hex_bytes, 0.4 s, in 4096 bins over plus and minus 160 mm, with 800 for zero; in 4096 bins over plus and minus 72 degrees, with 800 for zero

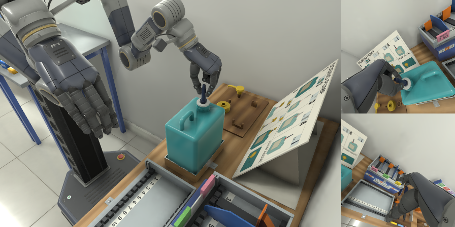R -162 296 357, 0 100 0, 74 0 -67, 96, tips 15 -12 123, 21 106 124, 4 106 125, -13 107 122, -28 104 102. L 75 439 594, 0 100 0, -89 0 46, 2, tips 16 -34 124, 17 -57 126, 7 -45 63, -10 -43 56, -22 -42 51. Base. Camera 694, -3 66 75, 100 5 0

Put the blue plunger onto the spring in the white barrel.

80080080080080080000080080080080080080080080080080080080080080080080580587C7FB7F3800FFF800800800800800800800800800800800800800800800800800800
